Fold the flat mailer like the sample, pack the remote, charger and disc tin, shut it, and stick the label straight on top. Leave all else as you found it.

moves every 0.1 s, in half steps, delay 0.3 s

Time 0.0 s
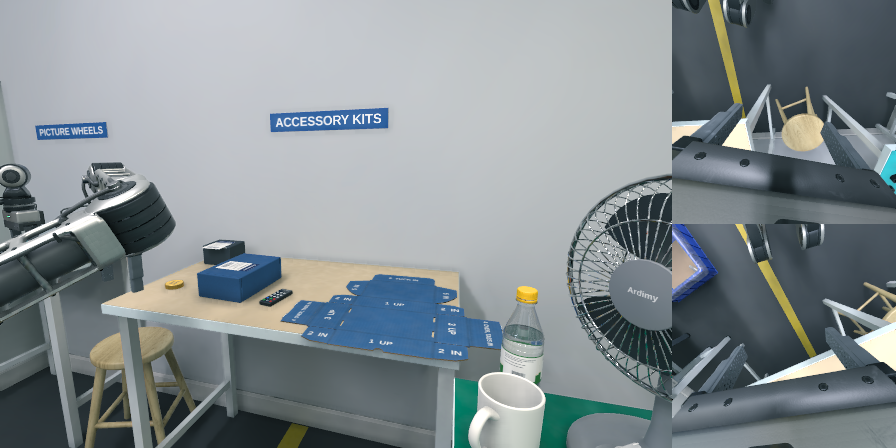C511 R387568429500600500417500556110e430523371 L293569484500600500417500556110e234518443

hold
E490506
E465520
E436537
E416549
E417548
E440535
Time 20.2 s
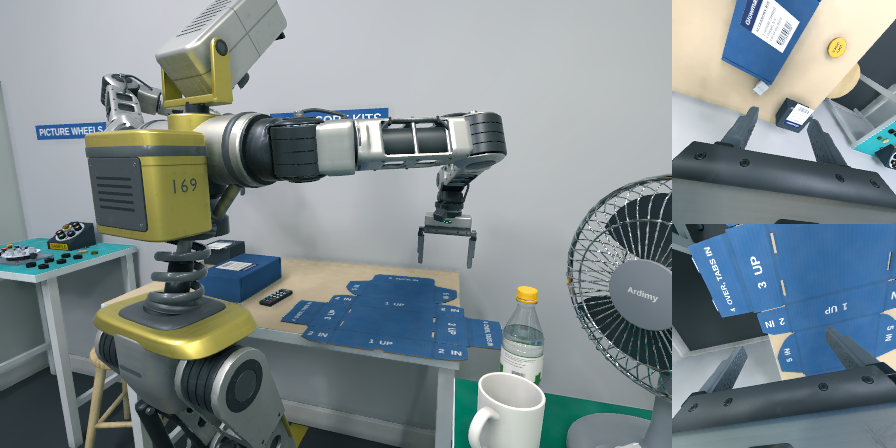C511 R568575477497600501404496529110e559498408 L407532548488597523401488500069e352462503

L426510493496484491500e440530460
L437520489495488489500e445538464
L451528484494492487500e453542469
R500500500 L467532479492494488500e460546476
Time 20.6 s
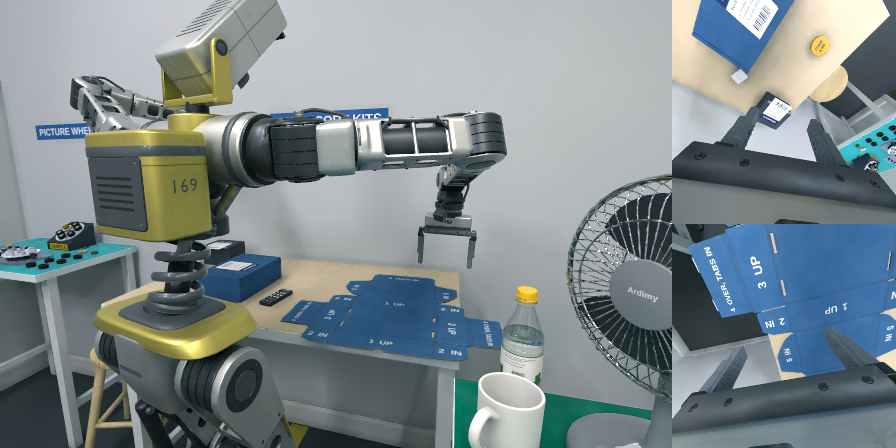C511 R568574477497600501404496529110e559498408 L389533549491597521401493487069e338467494

L480536477491496487500e463554481
L495540477490500485500e471556488
L509542477490506485500e477558494
L520540475490508485500e487558502
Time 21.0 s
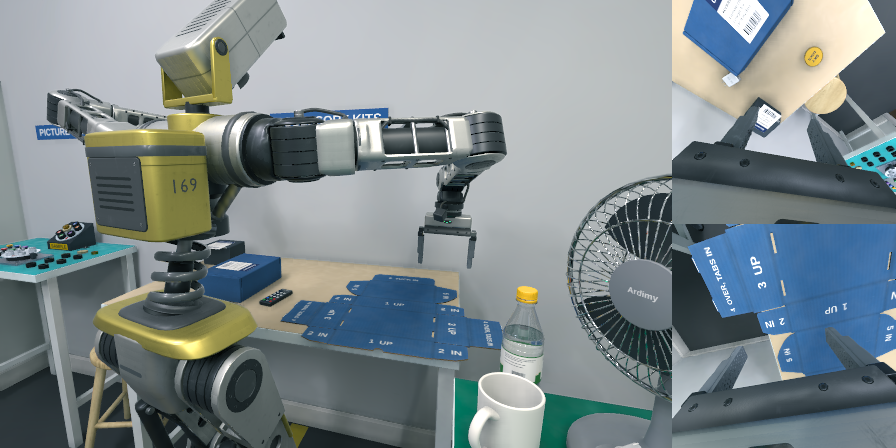C511 R568575477497600501404496529110e559498408 L382539545500599515402502482069e328477488

L530538476490510485500e488560503
L538534477491514487500e495556511
L545530478492516488500e501548516
L548528478493518490500e507544522
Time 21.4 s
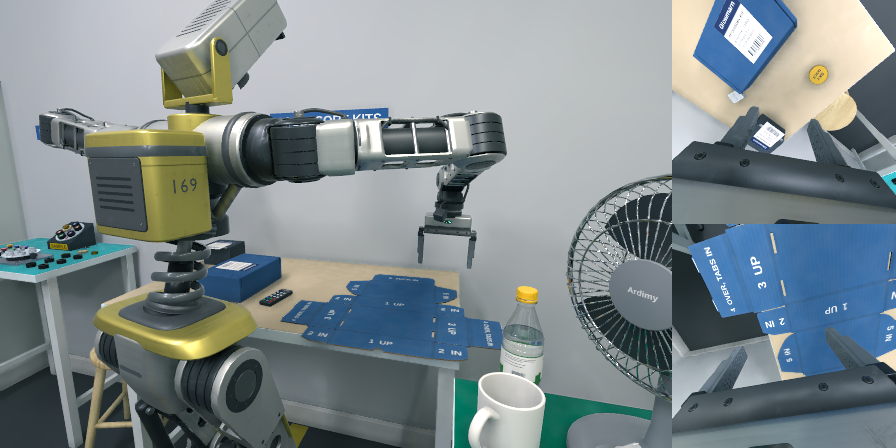C511 R568574477497600501404496529110e559498408 L385548540512599508402513487069e325489488

L551522479493518490500e512540521
L552518480496520491500e513534523
L550514481497520492500e514530524
L546510482498520494500
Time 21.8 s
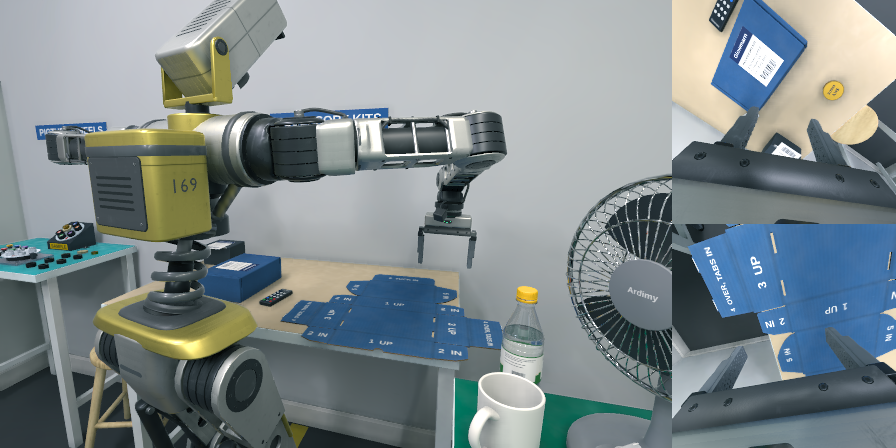C511 R568575477497600501404497529110e559499408 L395554535520598501402520499069e326499492

L542508484499518496500
L538506485499518498500
L534502487499516498500e517512522
L530502487501514497500e513488520
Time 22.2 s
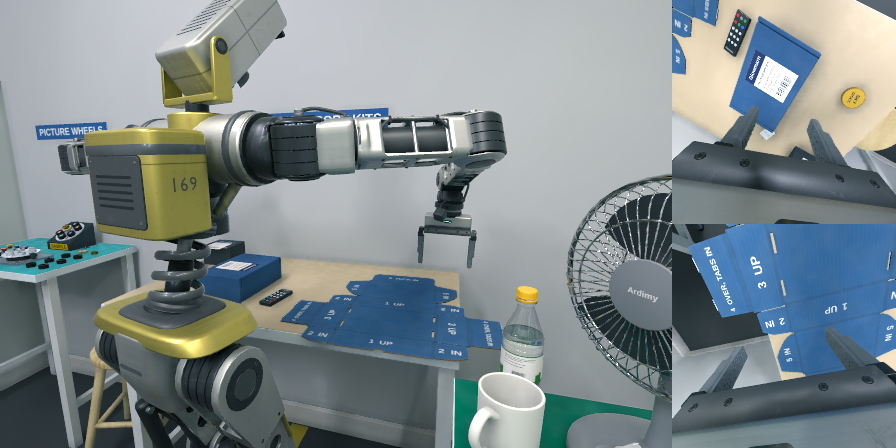C511 R568575477497600501404496529110e559498408 L405556531525597496404525513069e330506497

L524500489502512499500e510486515
L518500491502510499500e509498511
L514500493500508500500e509500511
L511502495500506500500
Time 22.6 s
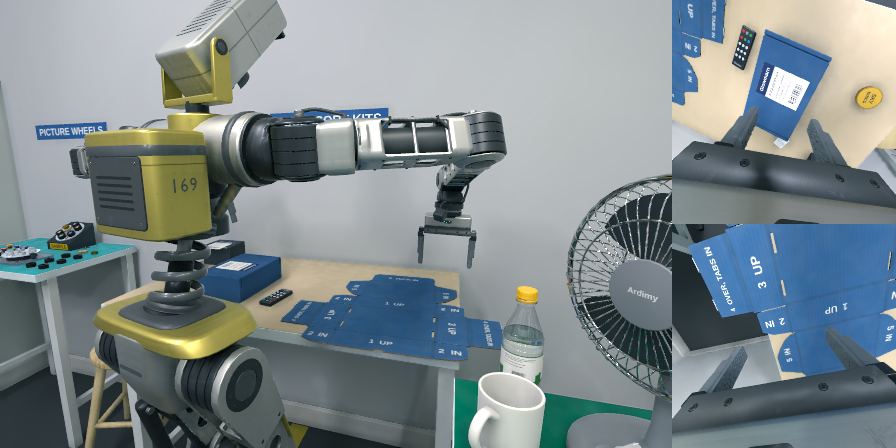C511 R568575477497600501404497529110e559499408 L412557528525597494406526523069e333506501

L506500498
L502500499
hold
hold
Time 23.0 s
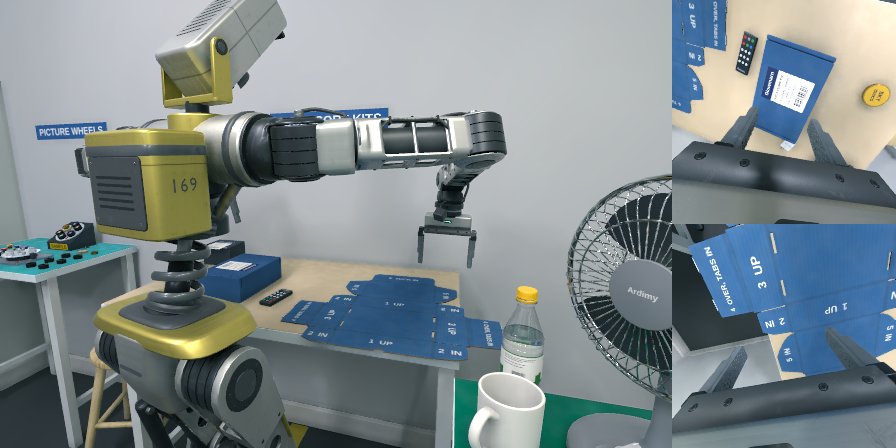C511 R568574477497600501404496529110e559498408 L414557527525597493407526527069e334506503

L528504491501500502471
L556508480
L579512472501502504500
L592514468502500506500
L598516467502500506500e593528558
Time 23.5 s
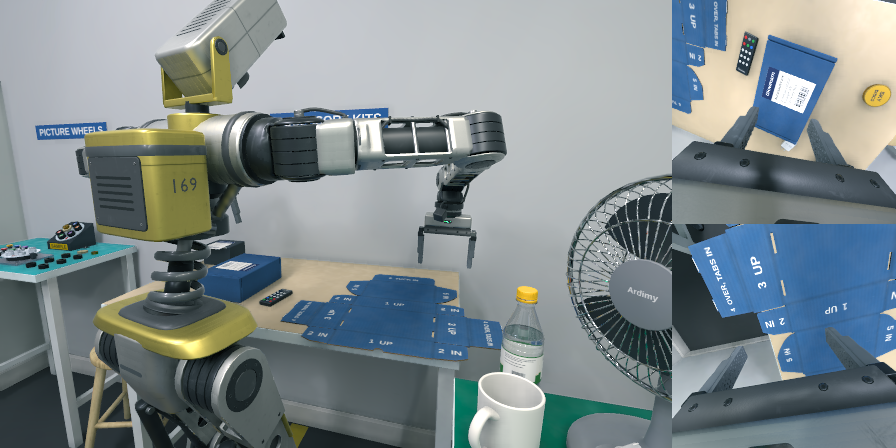C511 R568574477497600501404497529110e559498408 L418557526524597493407525528048e338509506

L597518465502500506500
L597520465
L597522465502500503500
L597524465503500505500
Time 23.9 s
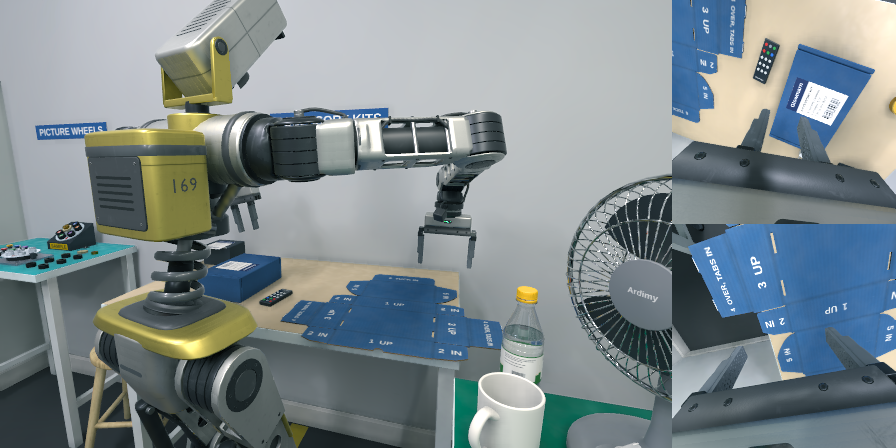C511 R568575477497600501404497529110e559498408 L437560519520598494406521528040e358515518

L595528466502500506500
L595530466501500504500
R500502500500500500485 L593534467502500503500
R500518500 L592538468503500505500e602512491
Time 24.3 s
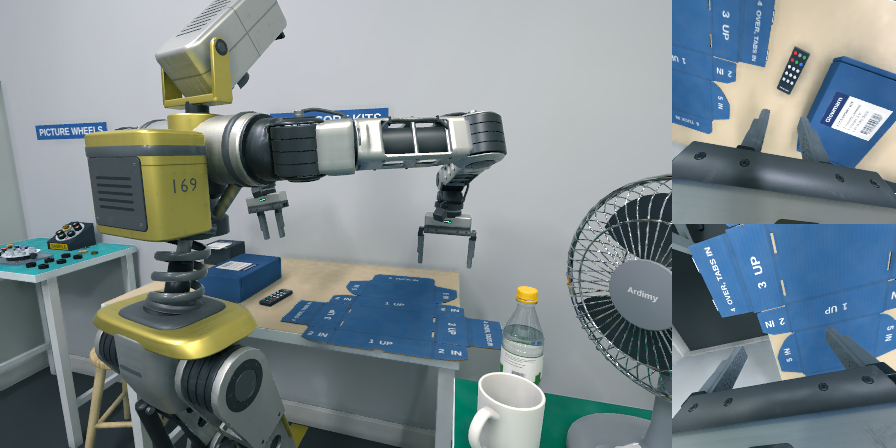C511 R568574477497600501404497529110e559498408 L458565512516599495406517528040e381521523

R500536500500500500473 L590542469503500505500
R500552500 L588548471503500505500
R500560500500500500477 L586554470501500504500
R500564500 L581562473501500504500
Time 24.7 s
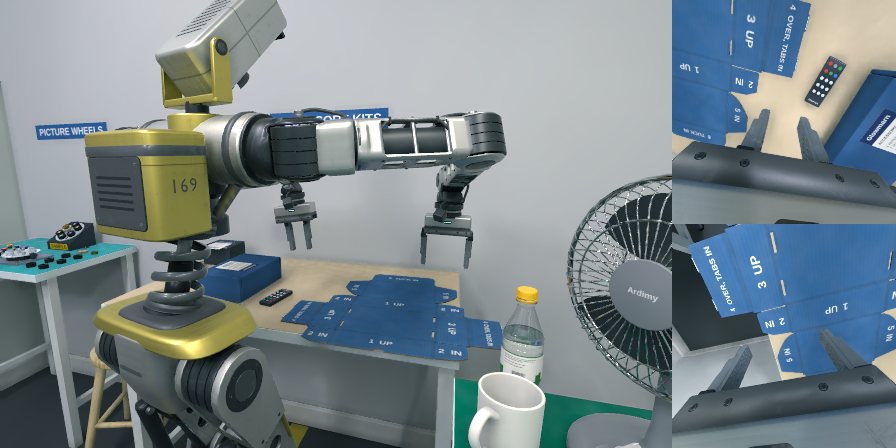C511 R568577477497600501404497529080e559500409 L478573505512599497405512528040e403524521

R500566500500500500492 L574568475502502503500
R498566501 L567578478502502503500
R498562501 L558582483502500503500
R498552501 L544576487501500504500
